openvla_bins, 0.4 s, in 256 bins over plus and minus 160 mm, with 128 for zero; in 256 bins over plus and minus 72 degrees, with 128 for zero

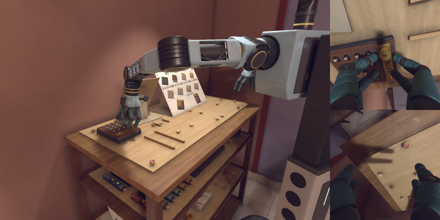R 528 -145 1285, -6 89 45, -91 14 -40, 112, tips 19 -66 131, 19 66 131, -19 66 131, -19 -66 131. L -161 61 883, -10 96 24, 63 25 -73, 27, tips 18 22 131, 19 -21 131, -19 -20 131, -19 20 131. Base. Camera 418, 0 -95 -33

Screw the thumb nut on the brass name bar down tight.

128 128 128 128 128 128 255 128 128 128 128 128 128 128 128 128 128 128 128 130 126 126 128 118 124 65 129 126 129 128 130 128 128 128 128 128 128 128 128 128 128
